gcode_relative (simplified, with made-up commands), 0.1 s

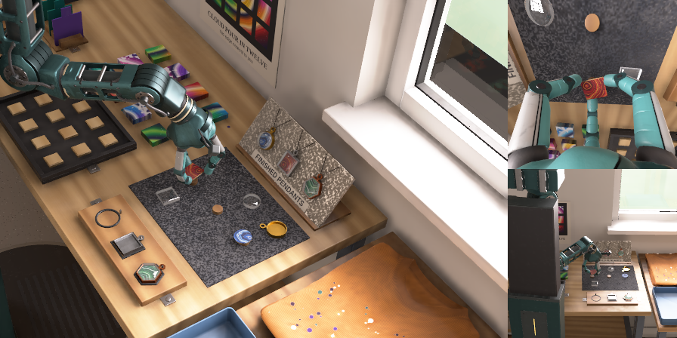R 350 -207 46, 7 -5 -100, -92 37 -9, 40, tips 0 -28 152, 25 14 152, -25 14 152. Base. Camera -185 -1383 1300, 36 62 -69, 90 -44 7

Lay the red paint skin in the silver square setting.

G91 G1 X-22.8 Y-15.4 Z6.8 A-2.8 B-1.7 C-1.6 S25.1
